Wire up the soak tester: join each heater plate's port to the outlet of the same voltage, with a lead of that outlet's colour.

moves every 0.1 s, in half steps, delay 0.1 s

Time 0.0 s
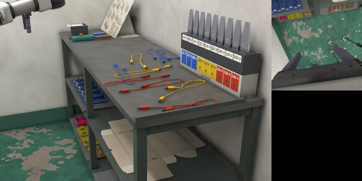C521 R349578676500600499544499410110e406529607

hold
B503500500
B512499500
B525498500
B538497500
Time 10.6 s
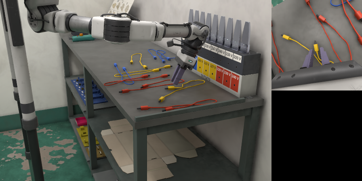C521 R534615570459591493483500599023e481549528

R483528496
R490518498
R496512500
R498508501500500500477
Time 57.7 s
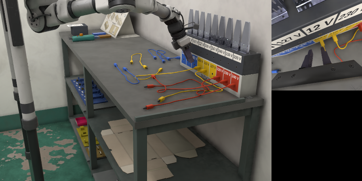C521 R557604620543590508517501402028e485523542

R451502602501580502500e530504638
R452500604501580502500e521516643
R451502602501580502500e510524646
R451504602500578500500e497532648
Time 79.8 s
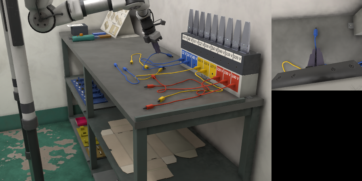C521 R522612689535591523556500417002e492529591

R479528581e482532578
R480526574e479532572
R485520557e481524556
R492512536
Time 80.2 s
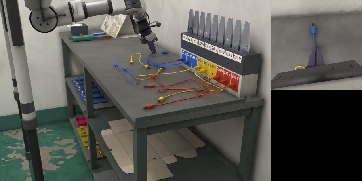C521 R518618707535591523556500417002e488536608

R495506518
R498502505
hold
hold
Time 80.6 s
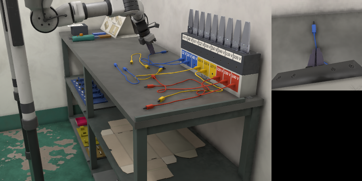C521 R516619712535591523556500417002e486538613

R500500500500500500526
hold
hold
hold
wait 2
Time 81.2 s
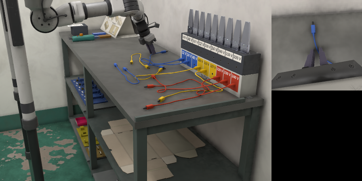C521 R517619712535591523556500417023e486538613

R500496500
R500476496
R501454482
R504450448500494500500e517454440
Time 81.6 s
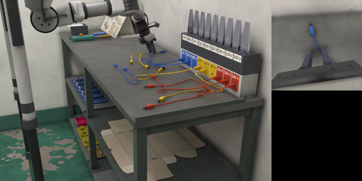C521 R517618712535591523556500417028e486537612

R505460413500486500500e526452406
R507474386500480500500e527458377
R506484375501476502500e520466367
R507490370499472503500e510472358
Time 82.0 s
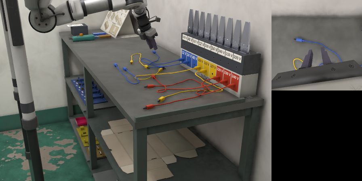C521 R517609695533591526563500422028e491527593

R507490370498470501500e499478358
R507490370500468500500e488486359
R508490370500466500500e477488362
R508490370499468503500e467494366
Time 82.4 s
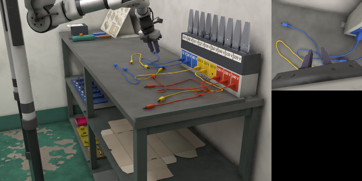C521 R519606667526591533578500438028e491522563

R507490372499472503500e460500373
R507492377500478500500e454504385
R508496388500482500500e452506401
R507506416500486500500e465516430
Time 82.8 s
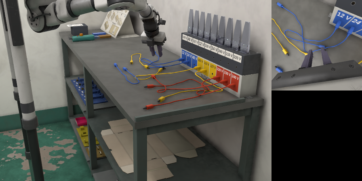C521 R520604640519591538589500455028e482522536

R507518447498490501500e480518459
R508522479498494501500e497516488
R509516500e506512504
Re506504508
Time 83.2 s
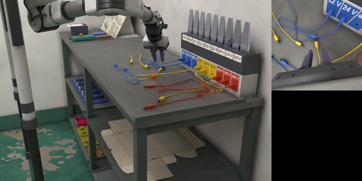C521 R521606627515591539593500463028e477525526

R502502504
hold
hold
R502526510500502500500
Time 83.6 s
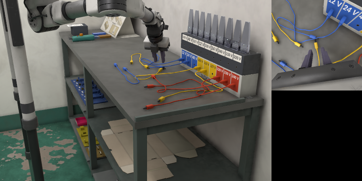C521 R522607628515591539593500463028e478526527

R503552523
R507560525500502500500e524528531
R508550523
R506532513
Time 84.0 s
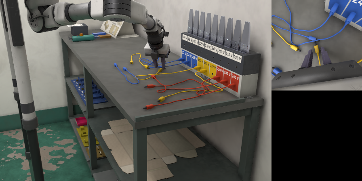C521 R523617632516591539592501462028e481530531

R502518505
R501506502
R501504502500500500472
hold
hold
